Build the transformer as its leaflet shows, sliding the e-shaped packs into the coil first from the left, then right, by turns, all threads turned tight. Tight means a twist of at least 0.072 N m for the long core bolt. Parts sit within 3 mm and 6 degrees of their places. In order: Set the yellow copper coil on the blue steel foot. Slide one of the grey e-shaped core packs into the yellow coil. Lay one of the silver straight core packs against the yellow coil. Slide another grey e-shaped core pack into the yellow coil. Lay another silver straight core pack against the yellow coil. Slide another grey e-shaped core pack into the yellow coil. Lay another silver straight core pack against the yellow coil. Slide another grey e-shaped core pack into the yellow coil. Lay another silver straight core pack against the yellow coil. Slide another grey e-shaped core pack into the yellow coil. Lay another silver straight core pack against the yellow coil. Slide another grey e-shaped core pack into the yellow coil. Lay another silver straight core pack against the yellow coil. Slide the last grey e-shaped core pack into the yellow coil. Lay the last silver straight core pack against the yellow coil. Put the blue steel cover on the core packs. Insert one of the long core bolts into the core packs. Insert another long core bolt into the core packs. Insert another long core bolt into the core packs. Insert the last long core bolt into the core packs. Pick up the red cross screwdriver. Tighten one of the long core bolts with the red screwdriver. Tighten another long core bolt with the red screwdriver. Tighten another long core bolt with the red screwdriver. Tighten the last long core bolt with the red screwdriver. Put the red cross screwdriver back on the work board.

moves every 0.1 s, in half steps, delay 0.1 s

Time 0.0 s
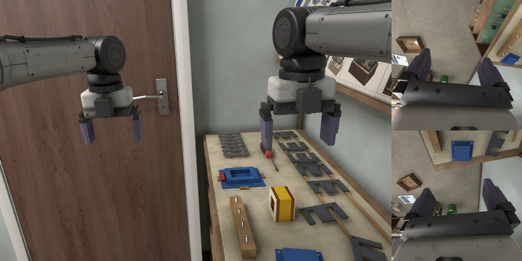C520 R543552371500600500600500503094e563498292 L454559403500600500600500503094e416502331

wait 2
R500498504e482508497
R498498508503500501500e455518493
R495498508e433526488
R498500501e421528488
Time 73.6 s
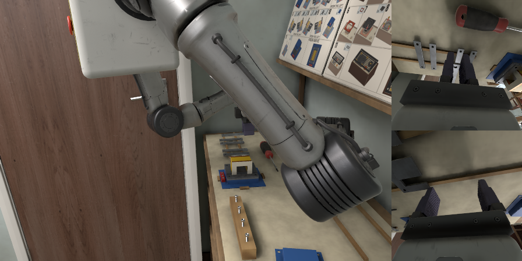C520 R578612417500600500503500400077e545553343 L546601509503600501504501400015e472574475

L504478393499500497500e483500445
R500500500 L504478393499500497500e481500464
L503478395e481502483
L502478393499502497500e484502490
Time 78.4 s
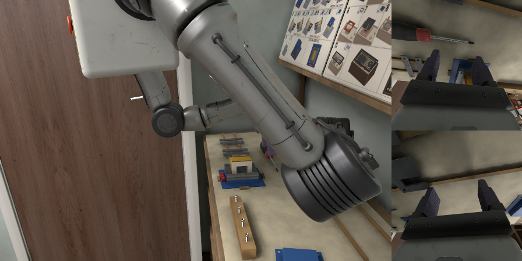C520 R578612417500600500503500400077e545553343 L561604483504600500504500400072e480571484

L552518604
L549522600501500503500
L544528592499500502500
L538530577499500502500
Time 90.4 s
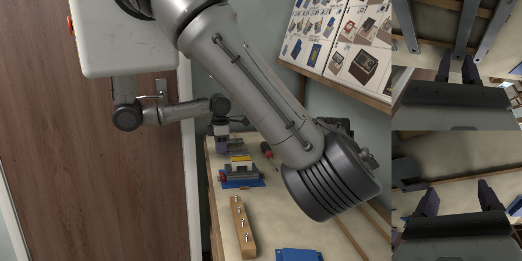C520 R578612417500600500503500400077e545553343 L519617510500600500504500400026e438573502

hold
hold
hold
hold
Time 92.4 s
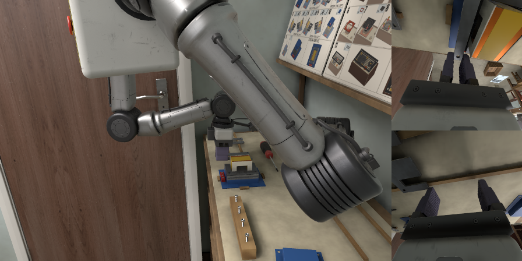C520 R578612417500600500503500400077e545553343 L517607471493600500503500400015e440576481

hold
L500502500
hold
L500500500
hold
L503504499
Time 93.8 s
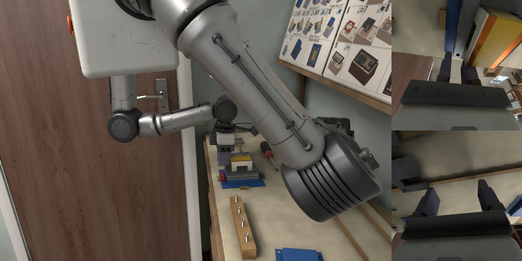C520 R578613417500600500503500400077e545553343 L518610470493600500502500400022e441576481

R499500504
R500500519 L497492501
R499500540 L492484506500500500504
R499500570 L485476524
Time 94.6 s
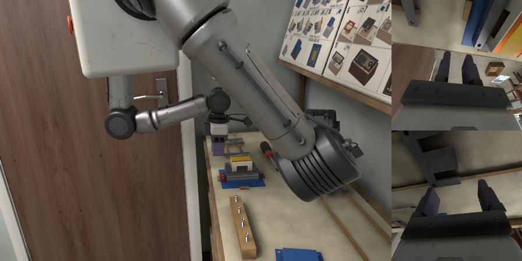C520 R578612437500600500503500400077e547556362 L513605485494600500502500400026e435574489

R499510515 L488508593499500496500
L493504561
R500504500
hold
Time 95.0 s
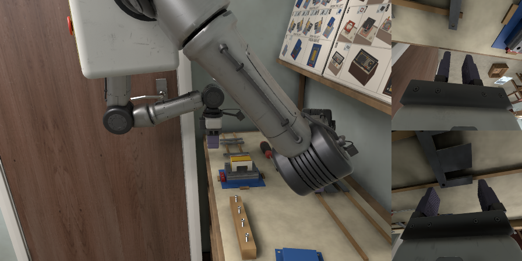C520 R578614439500600500503500400077e547556364 L511606498496600500502500400026e432573496

L501502498
hold
L502500501
L506498500501500498500e506504477
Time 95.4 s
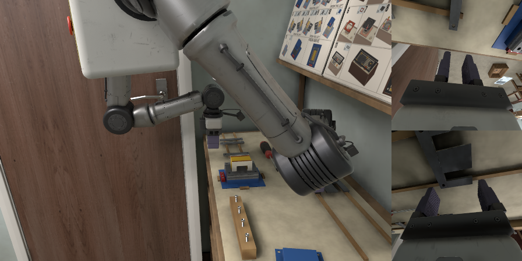C520 R578614439500600500503500400077e547556364 L511606498496600500502500400026e432573496

L513496500501500496500e511508451
L515494501502500494500e515510429
L514494503502500494500e521510416
Le525506407
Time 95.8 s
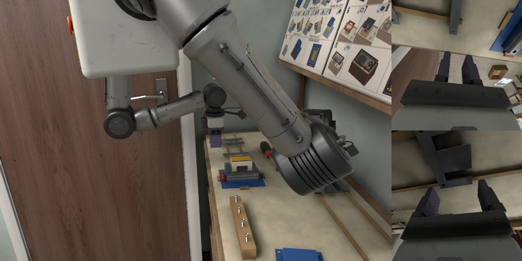C520 R578614439500600500503500400077e547556364 L514605498500600501502501400026e435575483

L499500502500498500500e526500403
L492504499501498504500e526494409
L486506497500500506500e522492421
L485506495e518492438
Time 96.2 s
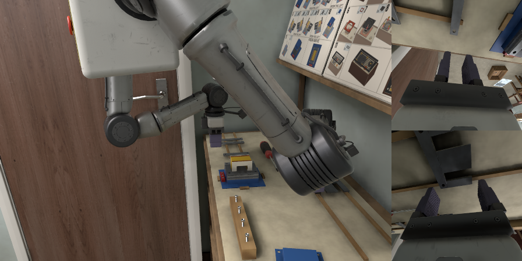C520 R578614439500600500503500400077e547556364 L512606498498600500503500400026e441574464

L489504496499500504500e510494461
L494502498e506496483
hold
L500500500
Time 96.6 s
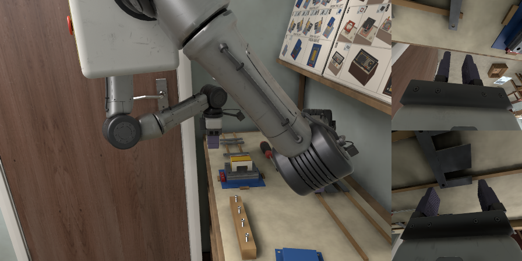C520 R578614439500600500503500400077e547556364 L511606498496600500503500400026e442573459

hold
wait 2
L502504543501500498500
L501506585
L508506609501498496500
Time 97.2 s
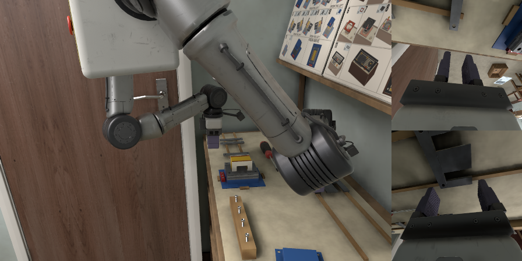C520 R578614439500600500503500400077e547556364 L511607503497600500503500400026e443575465

L515506607
L521510601
L525512598501500496500
L524516589
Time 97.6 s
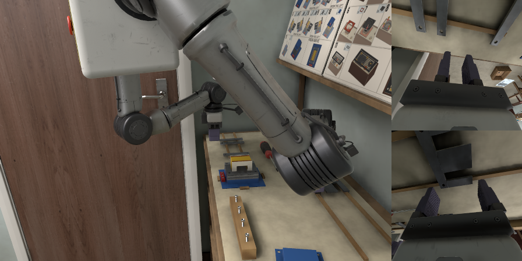C520 R578614439500600500503500400077e547556364 L514609525498600500503500400026e450576480

L519522572
L512524543
L507520515
L502512501
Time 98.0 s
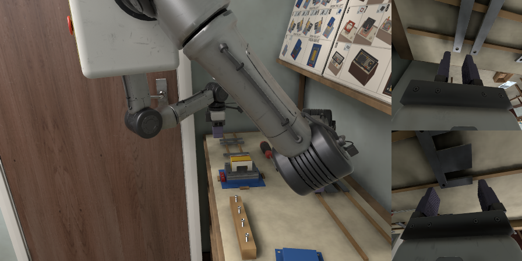C520 R578614439500600500503500400077e547556364 L518613538499600500504500400026e454576488

hold
hold
hold
hold
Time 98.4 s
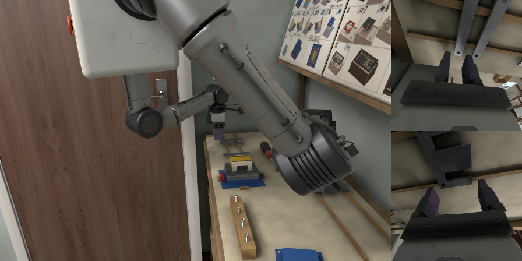C520 R578614439500600500503500400077e547556364 L518614538500600500504500400026e454576488

R500504500
R499510502
R499516502
R500516500
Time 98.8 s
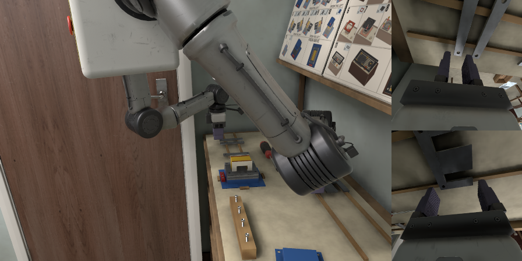C520 R578616440500600500503500400077e547557365 L518614538500600500504501400026e454576488

R501514498
R500510500
hold
hold
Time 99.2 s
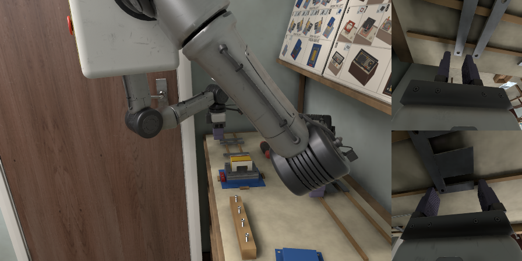C520 R578618439500600500503500400077e546557366 L518614538500600500504500400026e454576488

R500500500500500500460
R500500500500500500460
R500500500500500500460
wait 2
R500500500500500500460
R500500500500500500490
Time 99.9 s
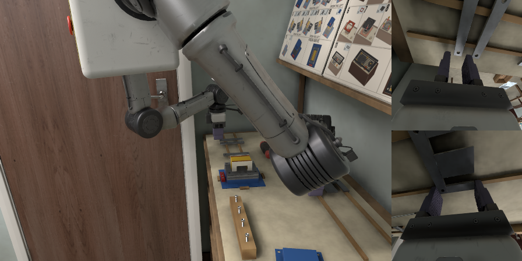C520 R578618439500600500503500400064e546557366 L518614538500600500504500400026e454576488

R500500500500500500490
R500500500500500500490
R500496500
R497490501
R488478509
R479468518e506496502
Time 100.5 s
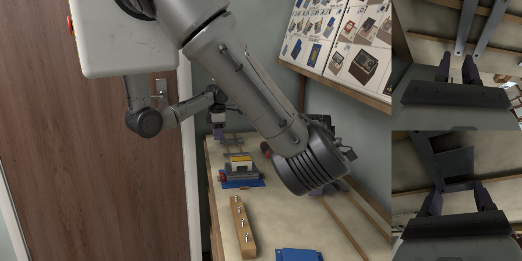C520 R577617440500600500503500400063e546557365 L518614538500600500504500400026e454576488

R464462530
R451458538
R436458547
R430462554
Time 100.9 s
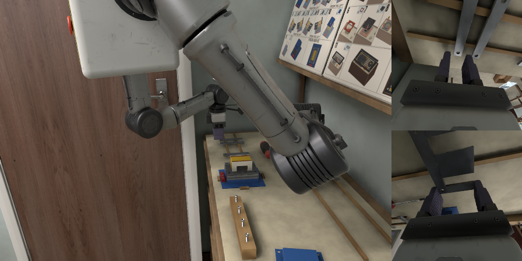C520 R569609446500600500503500400063e545558369 L518614538500600500504500400026e454576488

R427464557
R427466557
R426468559
R426474559e481506555
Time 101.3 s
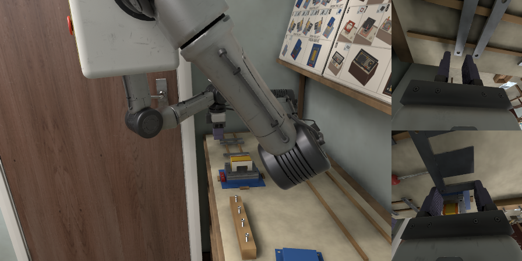C520 R553601458500600500502500400063e541560379 L518614538499600501504501400026e454576488

R424482558
R424488558
R422494559
R422502559
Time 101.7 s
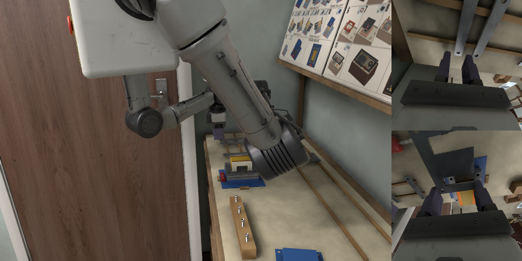C520 R537598470500600500502500400063e535562391 L518614538499600501504501400026e454576488

R425514556
R434524549
R446534534 L500500500
R461540520e477504517
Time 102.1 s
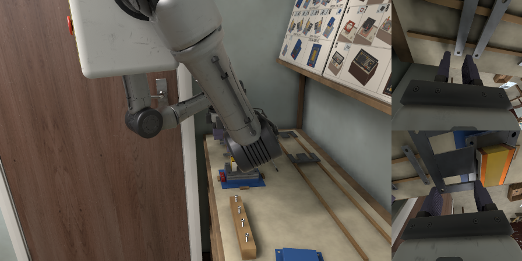C520 R522602481500600500503500400063e526563401 L518614538499600501504501400026e454576488

R475536504
R487528493
R495516490
R500508489
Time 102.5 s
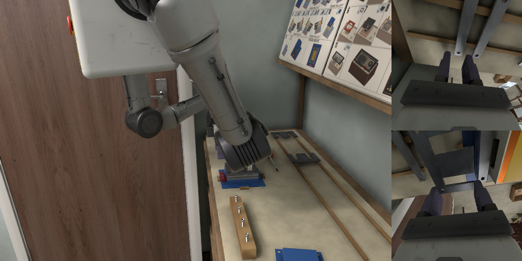C520 R517609482500600500503500400063e523564400 L518614538500600500504501400026e454576488

hold
hold
hold
hold
hold
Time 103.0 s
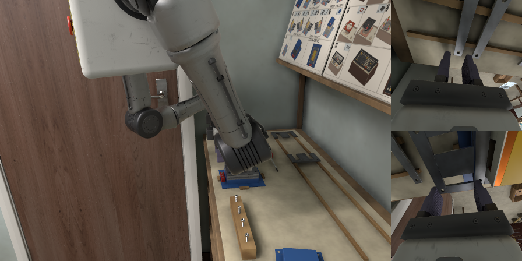C520 R517609481500600500503500400063e523565399 L518614538500600500504500400026e454576488

R501500496
R503500492
R503502486
R502502484
R501502479
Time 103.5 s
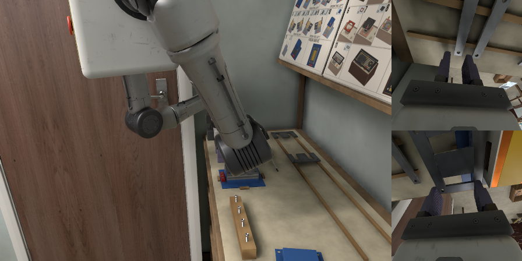C520 R518610479500600500503500400063e524565397 L518614538500600500504500400026e454576488

R501500479
R502498484
R502500488
hold
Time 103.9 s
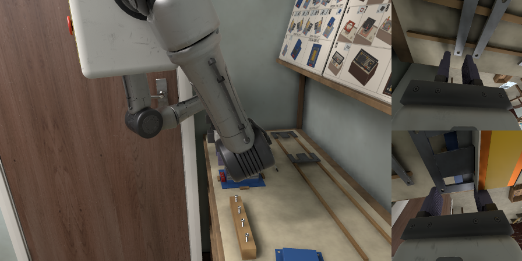C520 R518610475500600500503500400063e524566393 L518614538500600500504500400026e454576488

hold
R500498500
hold
hold
R499498496
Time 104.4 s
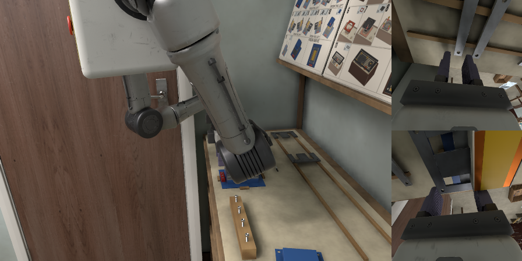C520 R518610474500600500503500400063e524566393 L518614538500600500504500400026e454576488

R499498491
R500498481
R501498473
R501500468
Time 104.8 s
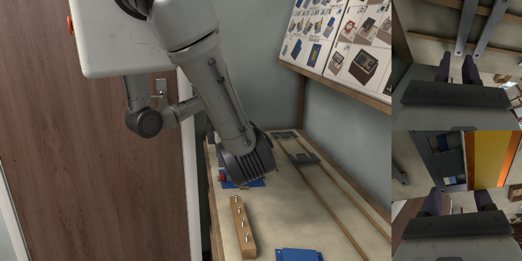C520 R518609471500600500503500400063e525567389 L518614538500600500504500400026e454576488

R499500468
R499500472
R501500479
R500500487e508500488
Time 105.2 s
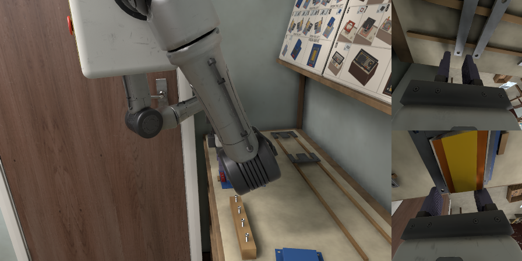C520 R518610465500600500503500400063e525568384 L518614538500600500504500400026e454576488

R501500492
hold
hold
hold
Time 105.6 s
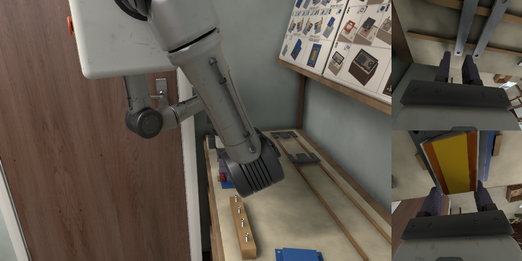C520 R518610464500600500503500400063e526568383 L518614538500600500504500400026e454576488

hold
L500508500498500499500
R500500500 L501516498
L503518499
R502502501 L500514500
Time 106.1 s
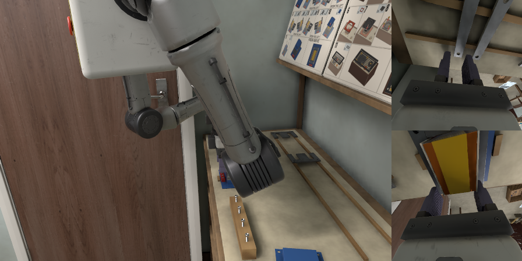C520 R518610464500600500503500400063e526568383 L518616537500600500504500400026e454576488

hold
R500500500501500498500 L500502500
R500500500501500498510 L500500500500500500474
R500500500500500500508
